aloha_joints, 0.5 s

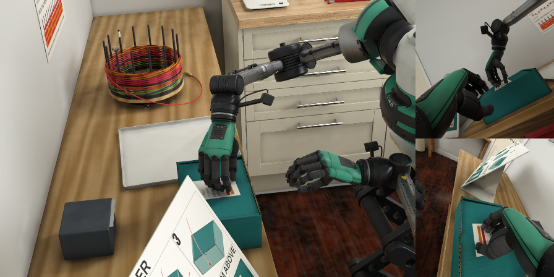R joints 69 34 -61 100 77 -65 -6, 503 8 102, -8 9 -99, 45 89 4, 31, tips 15 24 125, 21 70 125, 5 70 125, -13 70 121, -28 73 109. L joints 38 44 -97 140 -70 -93 90, 352 43 104, 82 -9 -57, -57 -1 -82, 32, tips 15 -24 125, 21 -70 126, 4 -70 125, -12 -71 121, -28 -73 109. Torso joints 205. Base. Camera 607 1091 856, -5 -86 -51, -99 9 -6
[0.661, 0.770, -1.694, 2.450, -1.215, -1.620, 1.564, 0.33, 0.015, -0.024, 0.125, 0.021, -0.070, 0.126, 0.004, -0.070, 0.125, -0.012, -0.071, 0.121, -0.028, -0.073, 0.109, 1.211, 0.593, -1.063, 1.746, 1.346, -1.140, -0.101, 0.32, 0.015, 0.024, 0.125, 0.021, 0.070, 0.125, 0.005, 0.070, 0.125, -0.013, 0.070, 0.121, -0.028, 0.073, 0.109, 0.205, 0.000, 0.000, 0.000]

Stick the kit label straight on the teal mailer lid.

[0.662, 0.770, -1.693, 2.450, -1.212, -1.619, 1.564, 0.33, 0.015, -0.024, 0.125, 0.021, -0.070, 0.126, 0.004, -0.070, 0.125, -0.012, -0.071, 0.121, -0.028, -0.072, 0.109, 1.240, 0.509, -1.071, 1.624, 1.351, -1.145, -0.142, 0.33, 0.016, 0.024, 0.125, 0.021, 0.069, 0.125, 0.004, 0.073, 0.127, -0.013, 0.071, 0.122, -0.027, 0.072, 0.109, 0.204, 0.000, 0.000, 0.000]
